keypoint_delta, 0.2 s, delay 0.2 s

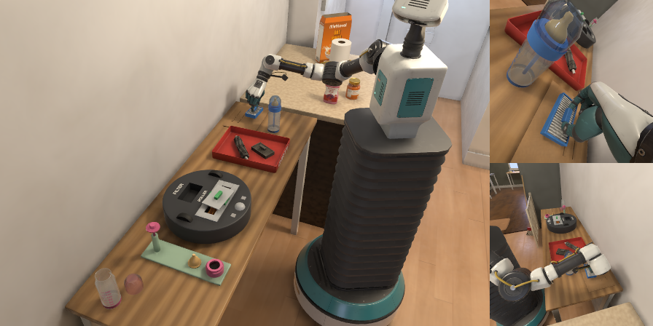R 57 1051 1759, -18 98 1, -44 -7 -90, 15, tips 15 26 124, 15 69 125, 7 44 68, -10 40 60, -21 39 54. Base. Camera 1126, 1 62 78, 100 -1 0

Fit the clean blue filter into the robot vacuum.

R495458513488499469493496503t501505499i501494499m500500498r500502498l500501498 B500500500
